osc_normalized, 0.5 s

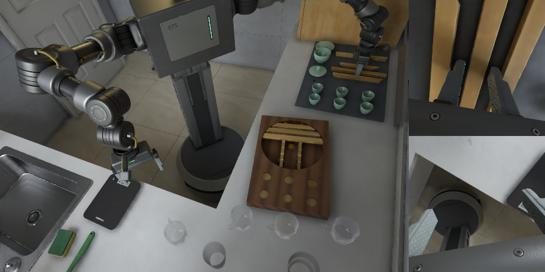R 549 -343 297, 0 0 -100, 0 -100 0, 110. L 268 772 32, 0 0 -100, 71 -70 0, 31. Base. Camera 1067 -204 1010, -62 10 -78, 35 92 -16

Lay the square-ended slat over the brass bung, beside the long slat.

[0.000, 0.000, 0.000, 0.000, 0.000, 0.000, -1.00, -0.001, 0.002, 0.020, 0.000, 0.000, 0.000, 0.71, 0.000, 0.000, 0.000]
